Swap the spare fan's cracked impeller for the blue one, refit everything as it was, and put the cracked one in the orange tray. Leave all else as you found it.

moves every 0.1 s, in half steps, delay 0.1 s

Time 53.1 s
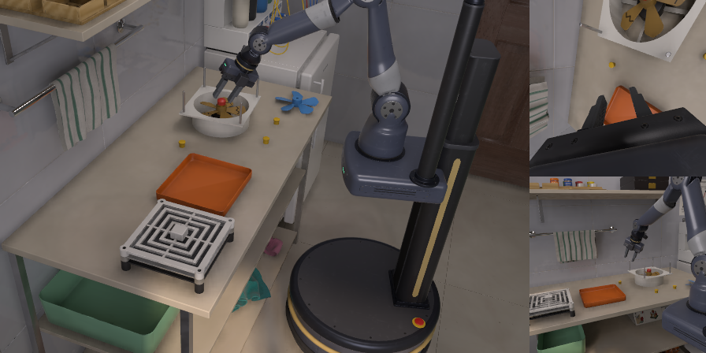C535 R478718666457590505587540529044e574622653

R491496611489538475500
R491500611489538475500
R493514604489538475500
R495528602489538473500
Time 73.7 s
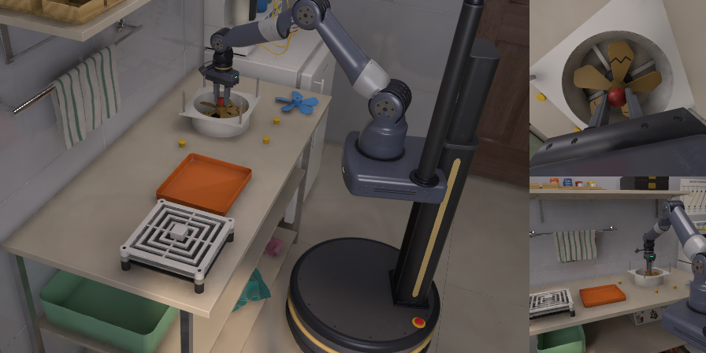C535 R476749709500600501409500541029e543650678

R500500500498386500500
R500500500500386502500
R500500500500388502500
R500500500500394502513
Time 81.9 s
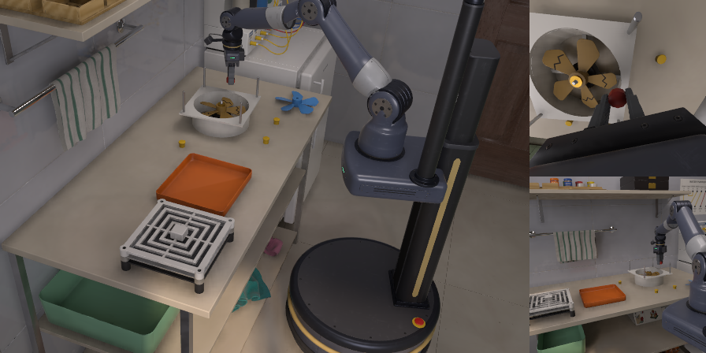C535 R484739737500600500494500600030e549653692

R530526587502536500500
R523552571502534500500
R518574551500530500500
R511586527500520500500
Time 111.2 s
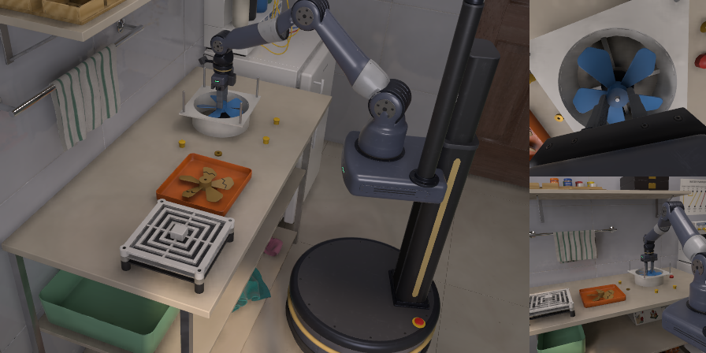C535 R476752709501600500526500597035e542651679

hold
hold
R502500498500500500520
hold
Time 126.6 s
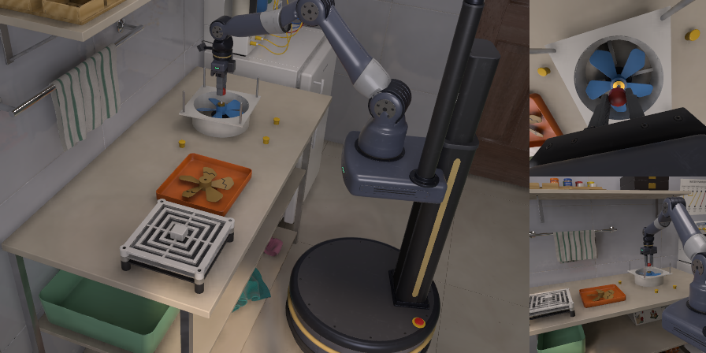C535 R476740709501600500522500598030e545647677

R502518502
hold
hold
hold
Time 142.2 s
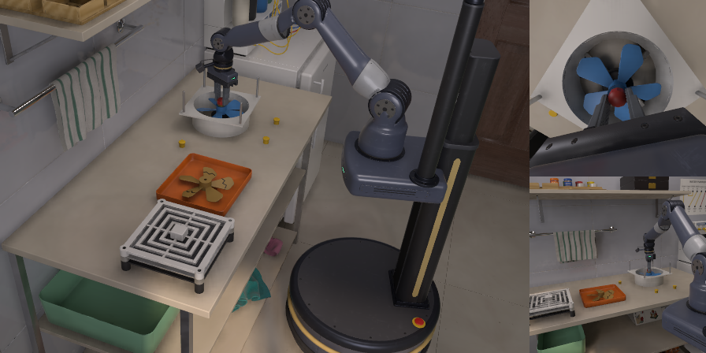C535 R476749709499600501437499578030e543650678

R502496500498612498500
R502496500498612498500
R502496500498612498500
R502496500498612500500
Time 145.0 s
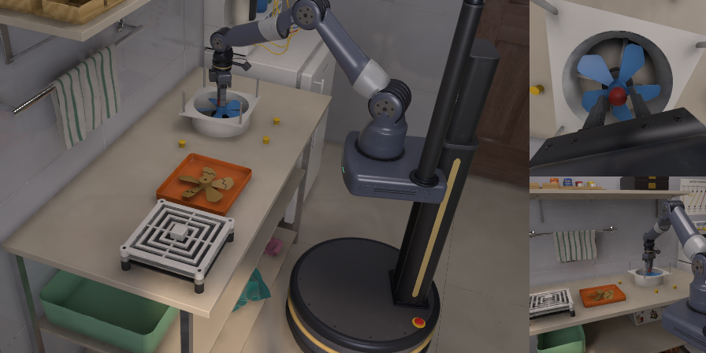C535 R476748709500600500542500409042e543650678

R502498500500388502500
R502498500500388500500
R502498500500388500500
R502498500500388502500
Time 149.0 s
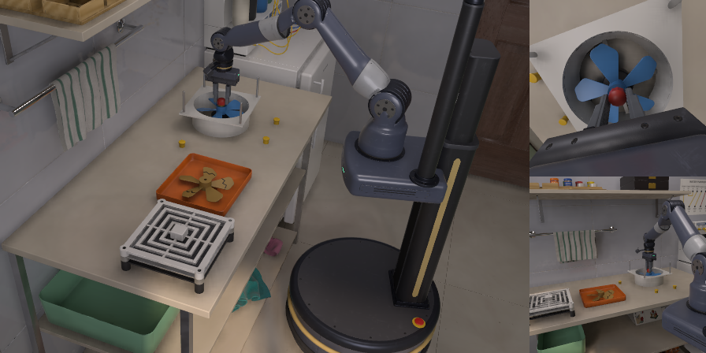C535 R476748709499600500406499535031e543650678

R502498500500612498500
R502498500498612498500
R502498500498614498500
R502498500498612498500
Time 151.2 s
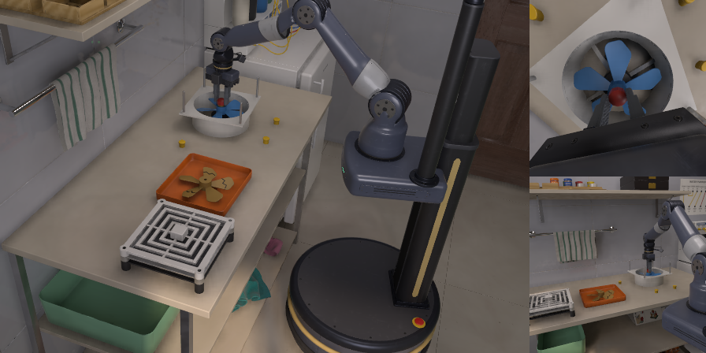C535 R476748709500600500586500449031e543650678

R502498500500550500500
R502498500500520500500
hold
hold
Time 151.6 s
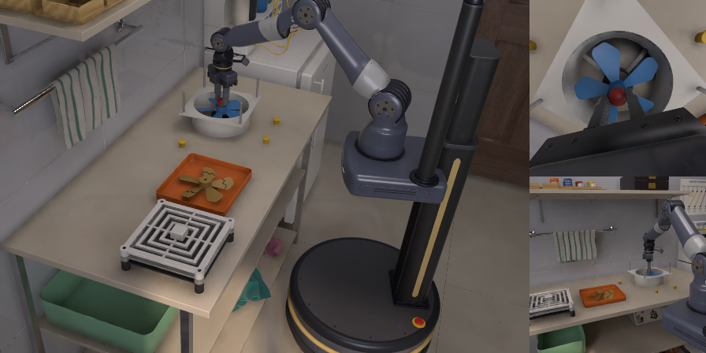C535 R476748709500600500567500425030e543650678

R502498500500536500500
R502498500500566500500
R502498500500550500500
hold
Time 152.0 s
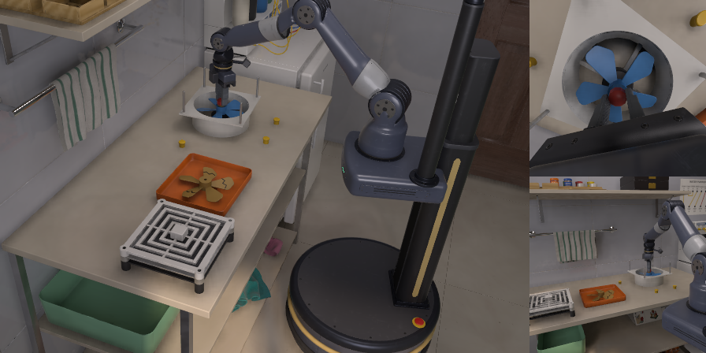C535 R476748709500600500548500412030e543650678

hold
hold
R502498500500504500515
hold
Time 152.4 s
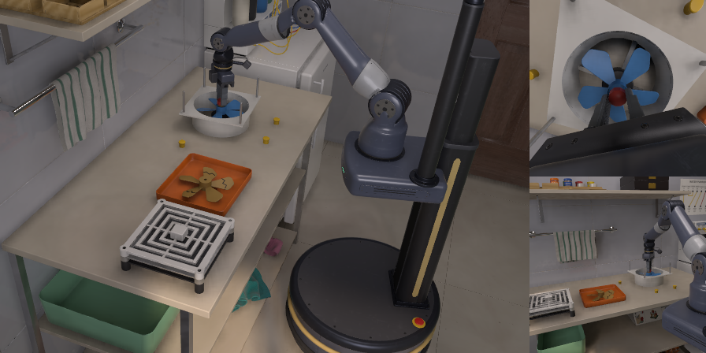C535 R476748709500600500541500409032e543650678

hold
hold
hold
hold
R502466500
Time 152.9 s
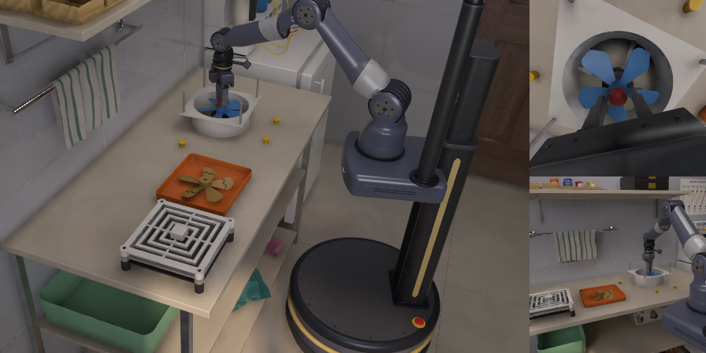C535 R476748709500600500540500408044e543650678

R500430496500498500532
R501406486502494504500
R503406472504488510500
R504412454509474520500
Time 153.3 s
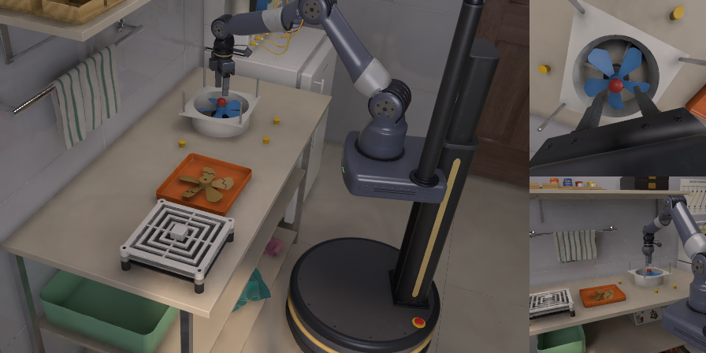C535 R476734707498600501542502409062e547645676

R503428440513462525500
R502440426515456527500
R504452418515454527500
R506468414515454525500
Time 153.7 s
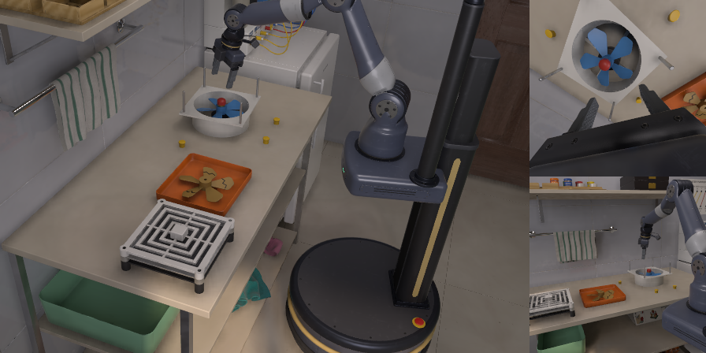C535 R476719694478597508564520426076e560630665

R508478408517452523500
R509488405517452521500
R509494403517450521500
R509498403517450521500
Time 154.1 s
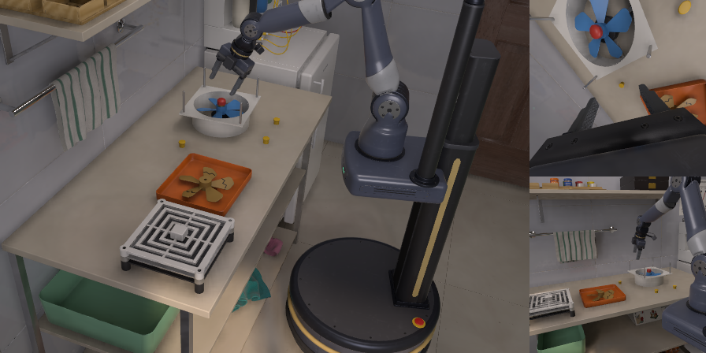C535 R478715671457590508582543461076e575621654

R509502403517452521500
R509504405517452521500
R509504405517454523500
R511504401515456523500
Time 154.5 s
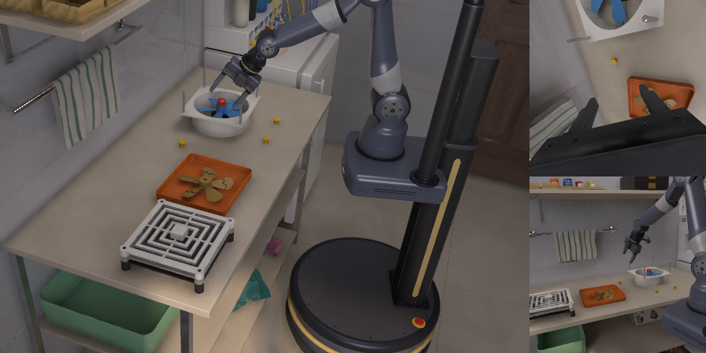C535 R479716653443582502582557494076e580619650

R513508395511460523500
R513508393503466524500
R515508389499472524500
R515506391495476524500
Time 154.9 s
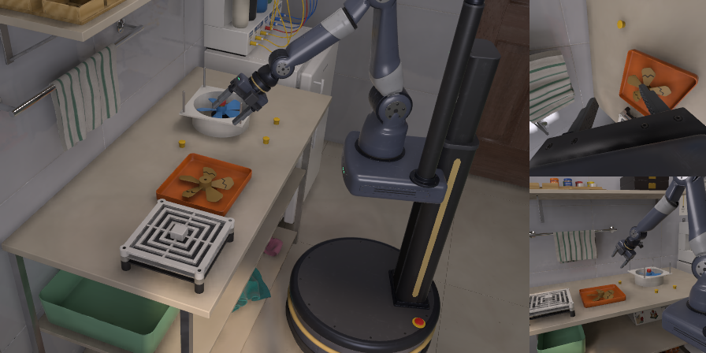C535 R482718630430571490568571519076e583619645

R514506385493476524500
R514506383491476524500
R516506383491478522500
R517508387489484523500
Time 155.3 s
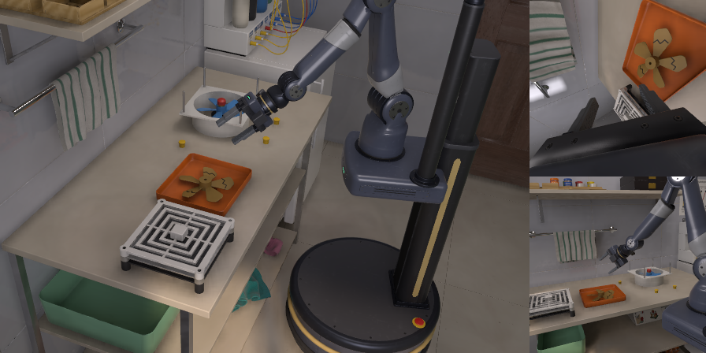C535 R485719606422556474550582526076e580620639

R515508389489492523500
R513506395491500522500
R515506395495502524500
R513506399497506526500
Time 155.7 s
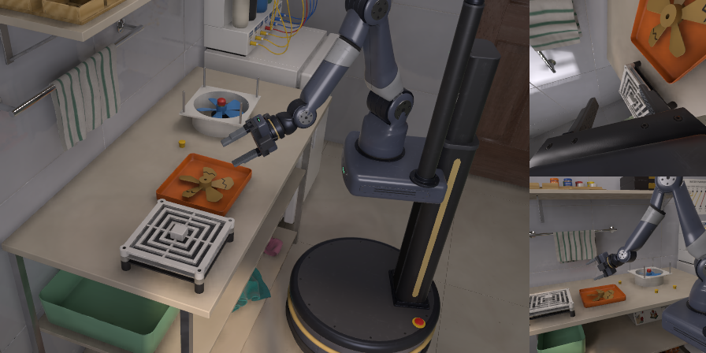C535 R488721581415540467534591523076e574624627

R513506397499510526500
R513506399501514526500
R515506401503518528500
R515506401503526528500
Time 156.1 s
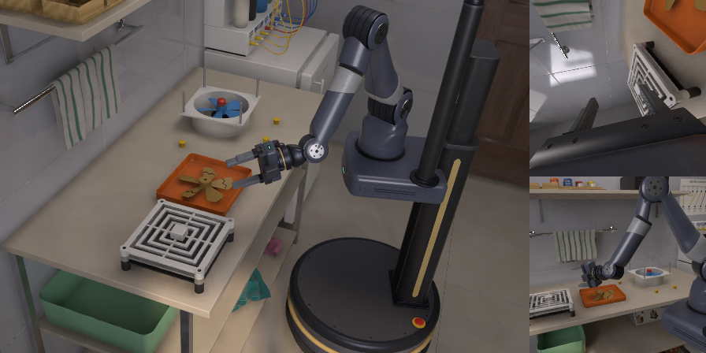C535 R491723556405520476515597521076e572637601

R515504405499530526500
R517506405495536522500
R518508409491542518500
R518510415485544513500
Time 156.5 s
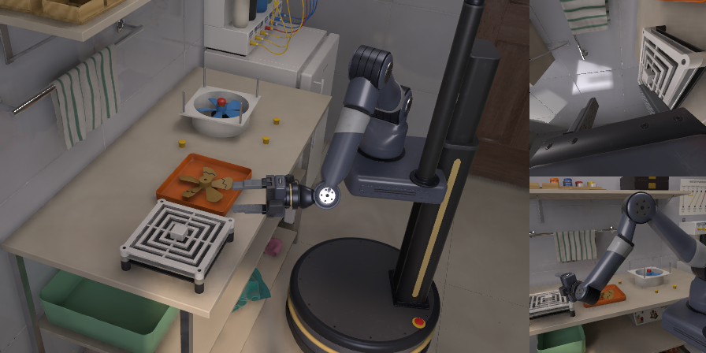C535 R494724535400504503504599515076e575656580

R514512423478544509500
R501526448480538503500
R489542475484528499500
R486542493490514498500
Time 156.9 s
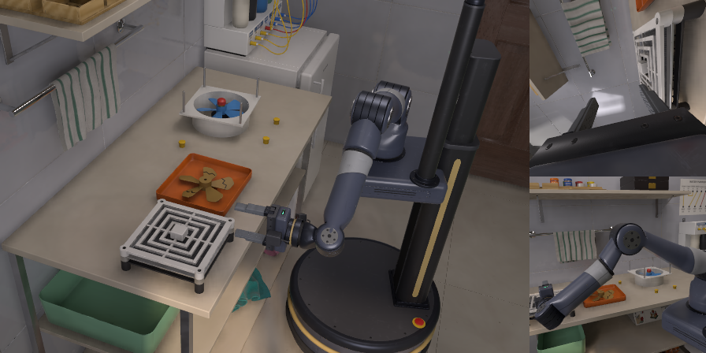C535 R495729523404503529504600502076e577673569

R492532498496504500500
R498522500
R500516502
R500512502
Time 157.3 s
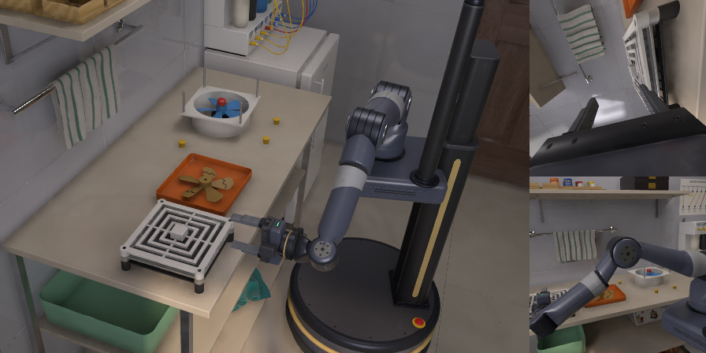C535 R494736523406504532504600499076e575683566

R500506502
hold
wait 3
R500498504
hold
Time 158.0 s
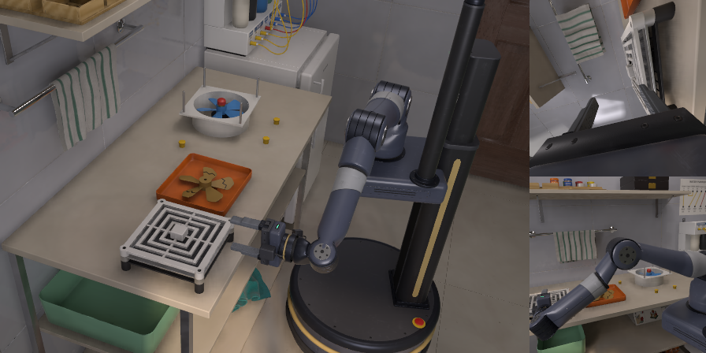C535 R493737523405504532504600499076e575684566

hold
hold
R494528504
R488560507
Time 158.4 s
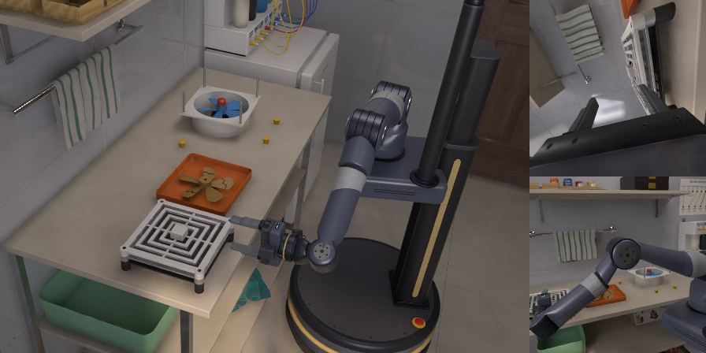C535 R493739523405504532504600499076e574686566

R482576509
R479568511
R467548516
R457522516
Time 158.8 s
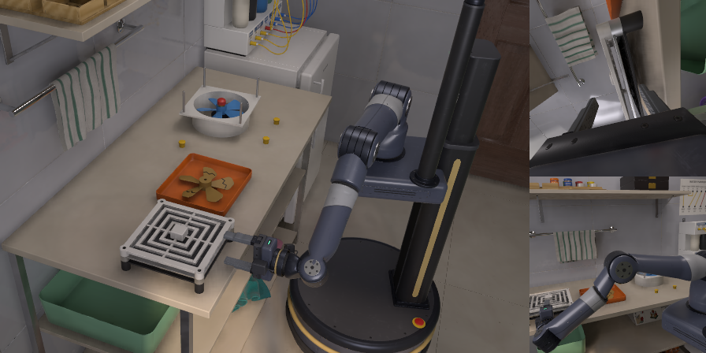C535 R488754525405504532504600499076e571698566

R449504518
R449500520
R449498520
R453498518
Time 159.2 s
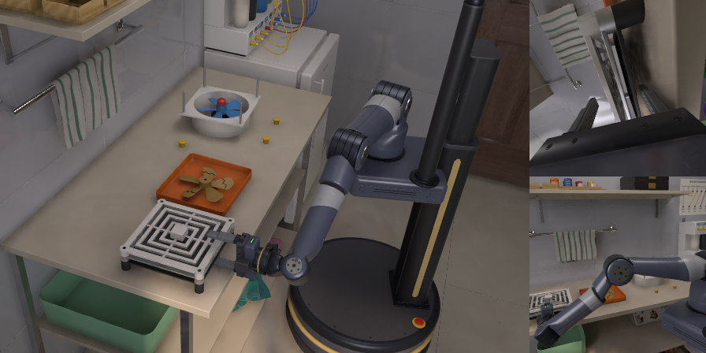C535 R476755529405504532504600499076e564701569

R473498511
hold
R502498500
R502498502498500500462
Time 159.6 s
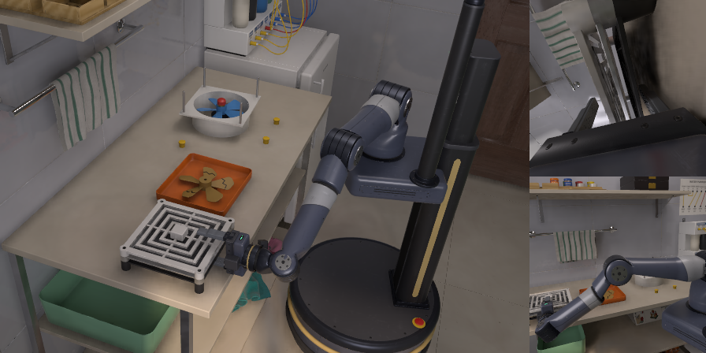C535 R472755530405504532504600499076e562702570

hold
hold
hold
hold
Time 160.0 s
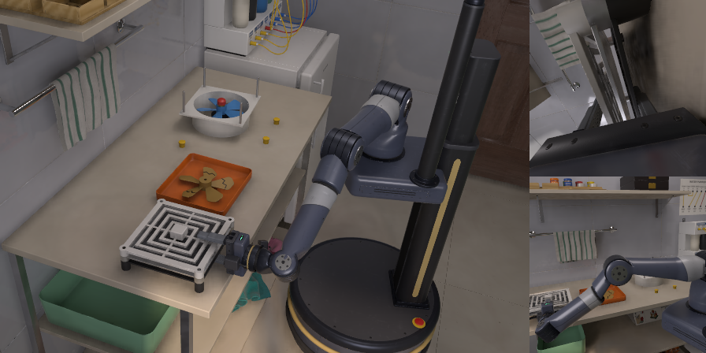C535 R472755530405504532504600498049e563702570

hold
hold
hold
R502474500
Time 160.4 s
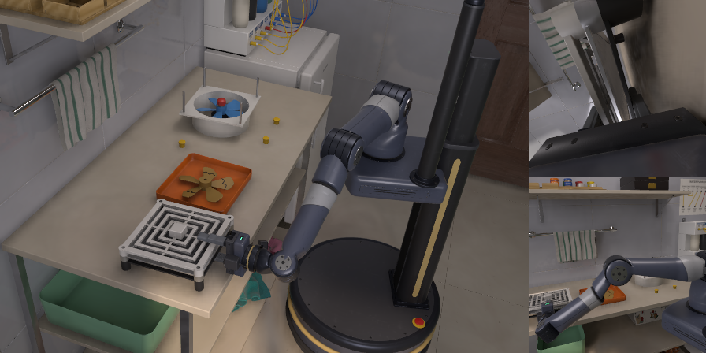C535 R472755530405504532503600498042e562702570

R502452500500500498506
R500430500502500502500
R500422502
R500406502502500508500
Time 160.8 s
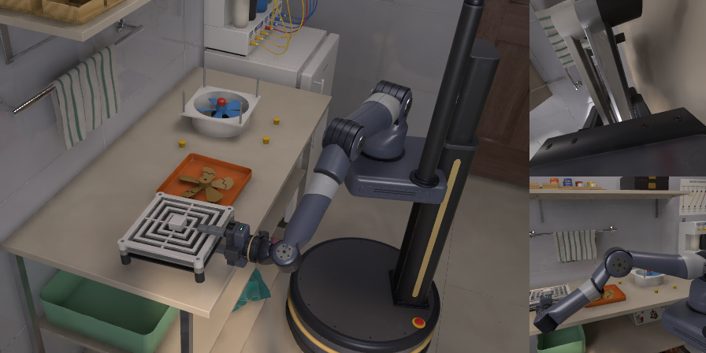C535 R472745530405505532505600499042e563694570

R502394502502500510500
R502386500502500510500
R502386504502500510500
R503388520502500510500
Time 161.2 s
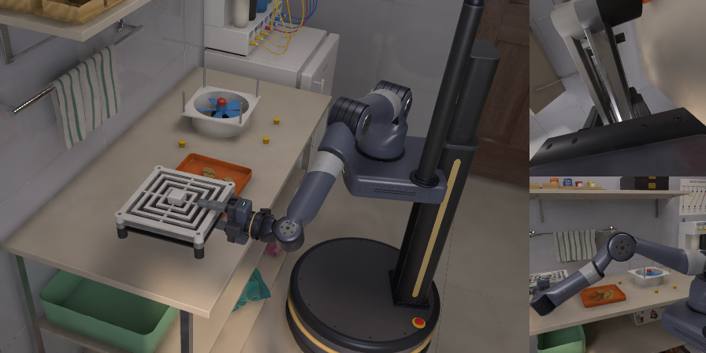C535 R472720530405500532501600500042e565677574

R504402544502500508500
R508436574500500506500
R511468596
R511488610
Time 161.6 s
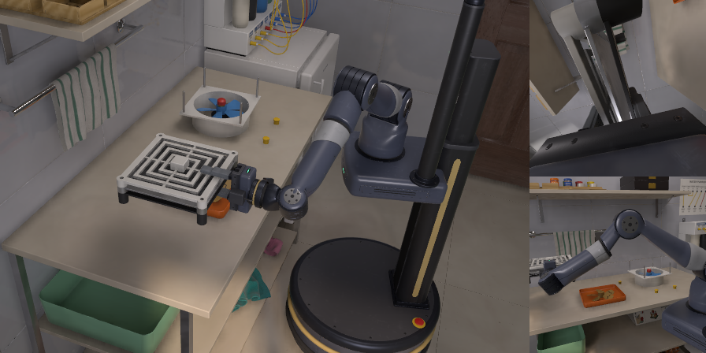C535 R474707541405498531498600501042e566662580

R511492612
R511494610500500504500
R511496612
R511496610
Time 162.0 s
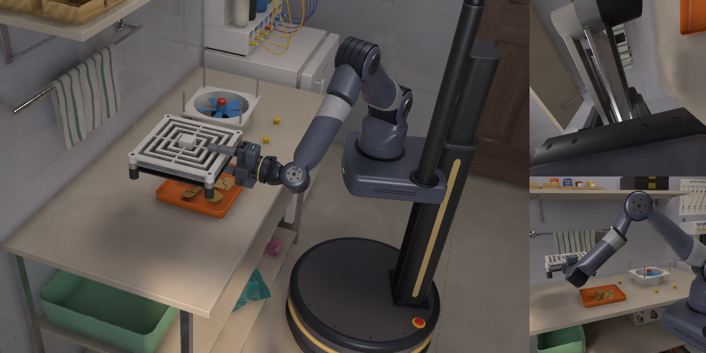C535 R476706565405498530498600500042e567648592

R511494612
R511494610502500502500
R513496609
R513496611
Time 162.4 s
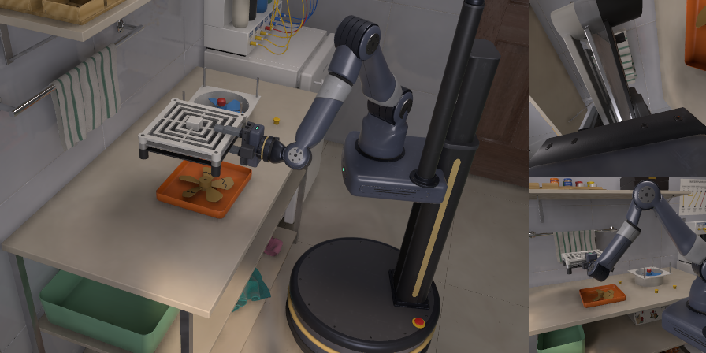C535 R478707588404498529498600501042e567639603

R511494612500500504500
R511494610
R511494610
R511494610
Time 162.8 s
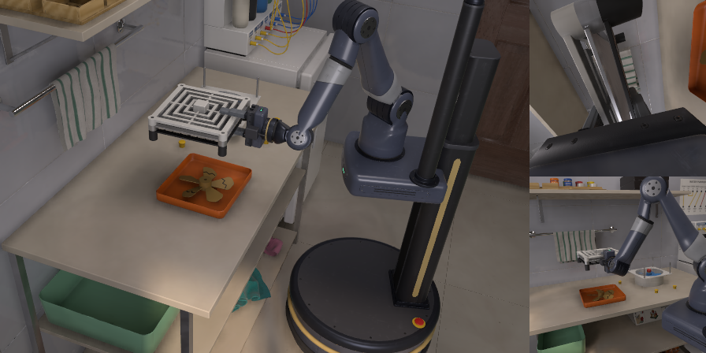C535 R480707612404498528498600501042e566633615

R513496609
R513496611500500504500
R511494608
R511494610
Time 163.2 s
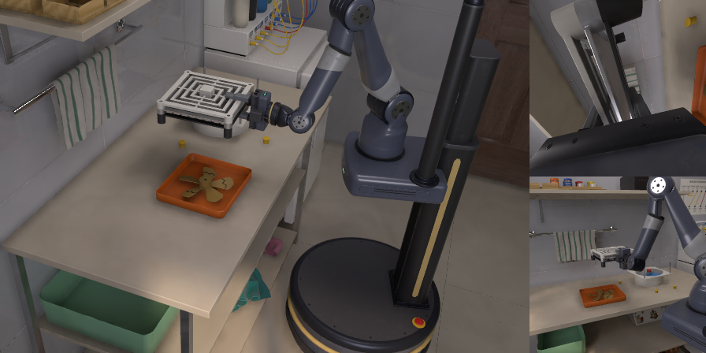C535 R482707635404498527498600501042e564629628

R513496611
R513496611500500504500
R511496608
R511496608
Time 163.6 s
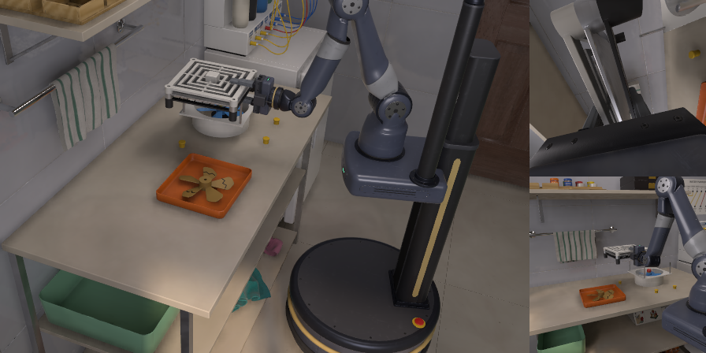C535 R485707659404498526498600501042e563627643

R511494608
R513494609500500502500
R513496607
R511496610500500504500
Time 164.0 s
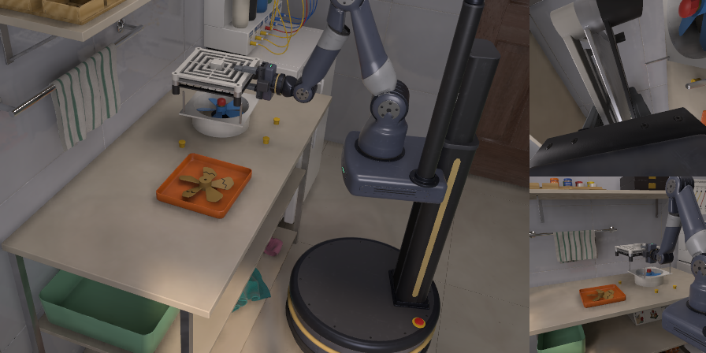C535 R487707684403498526499600501042e566627662

R511498606
R510508588
R509518564
R504518534
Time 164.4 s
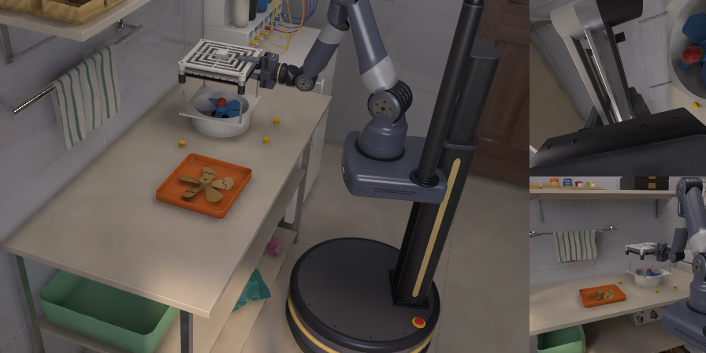C535 R489708702403498526498600501042e567629673

R502512510
R502510498
R502510498
R500508500
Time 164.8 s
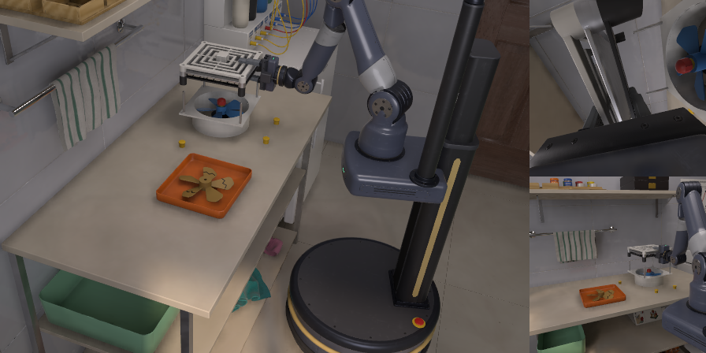C535 R489712705403498526498600501042e564632677

R500502500
R502498500
hold
hold
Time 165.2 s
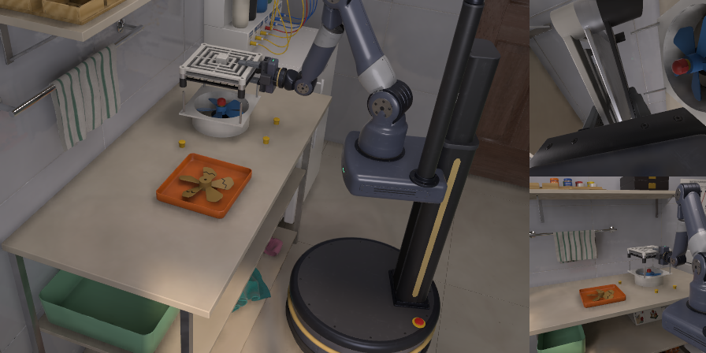C535 R489714705403498526498600501042e563633678

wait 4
R500500500
R500506498
R502514498
R502520500
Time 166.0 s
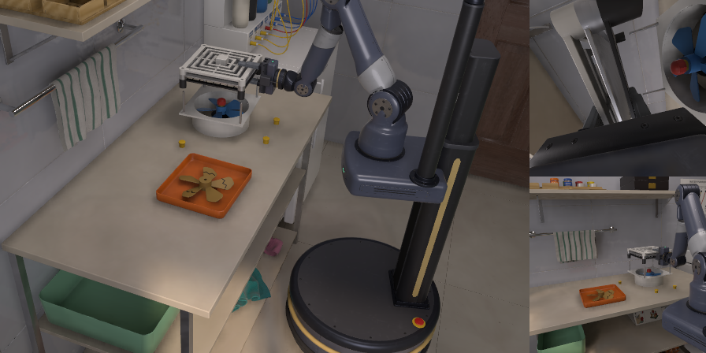C535 R489715705403498526498600501042e562634679

R502522500
R502520500
R502512500
hold
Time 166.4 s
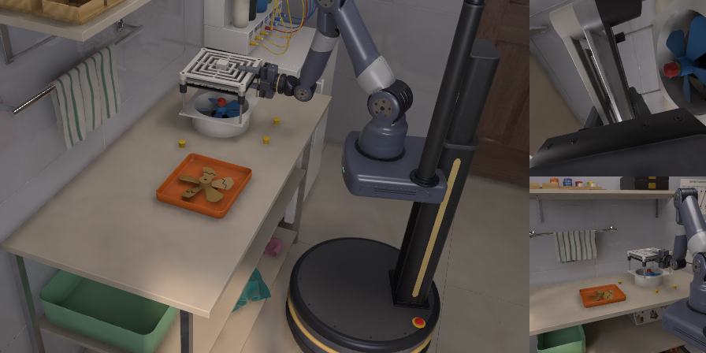C535 R489719705404498526498600502042e558638681

hold
hold
R500516500
R500536500
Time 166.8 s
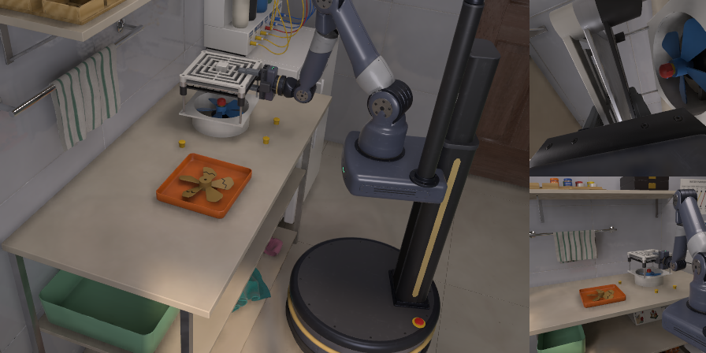C535 R489721705403498526498600501042e557639682

R500548500
R500546500
R500544498
R500538498
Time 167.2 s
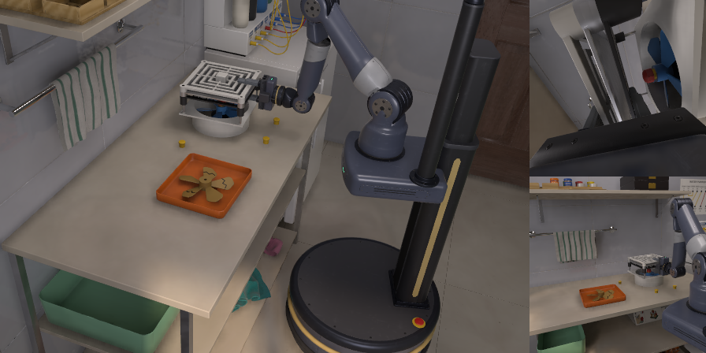C535 R489732705403498526498600501042e550648687

R500530500500500500500
R500524500500500498500
R500512500
hold
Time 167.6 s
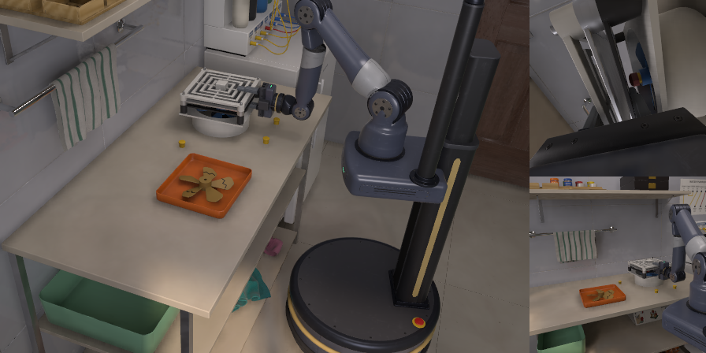C535 R489738705403499526499600500042e546654690

hold
hold
R502498498500500498514
hold
hold
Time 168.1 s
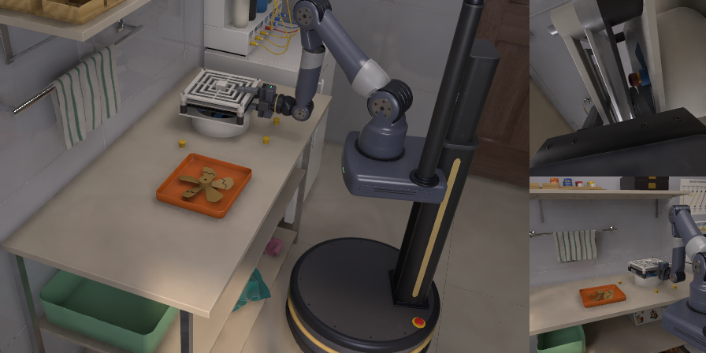C535 R489738705403499526499600501049e545655690

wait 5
R502500500
hold
hold
hold
R532498490
